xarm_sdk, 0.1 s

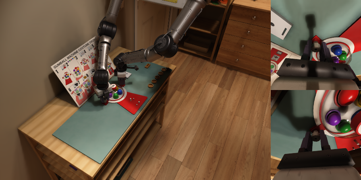R 495 -133 52, 0 0 -100, -90 45 0, 25. L 300 -131 50, 0 1 -100, 83 55 0, 26. Base. Camera 1185 494 999, -62 -37 -69, -51 86 0
right.set_servo_cartesian([494.6, -133.2, 52.0, 179.9, 0.0, -116.5])
right.set_gripper_position(229)
left.set_servo_cartesian([300.2, -131.2, 49.7, 179.8, -0.3, 123.7])
left.set_gripper_position(237)
base.move(0.0, 0.0, 0.0)

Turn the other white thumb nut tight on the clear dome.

right.set_servo_cartesian([494.6, -133.3, 52.1, 179.9, 0.0, -106.0])
right.set_gripper_position(360)
left.set_servo_cartesian([299.4, -131.8, 50.7, 179.8, -0.3, 134.2])
left.set_gripper_position(359)
base.move(0.1, 0.0, 0.0)
